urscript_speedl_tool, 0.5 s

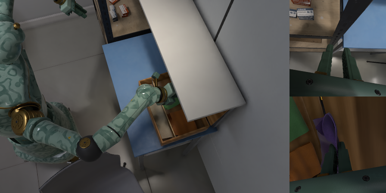R 165 971 431, 77 57 29, 54 -82 20, 5. L -309 942 863, 60 80 3, 12 -5 -99, 19. Base. Camera 1144, 0 92 40, 100 0 0

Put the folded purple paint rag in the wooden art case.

speedl(in_tool([0.001, -0.032, 0.050, 0.24, 0.00, 0.01]), a=5) # right
rq_move(255) # right
speedl(in_tool([0.000, 0.000, 0.000, 0.00, 0.00, 0.00]), a=5) # left
rq_move(211) # left
set_base([0.000, 0.000, 0.000])
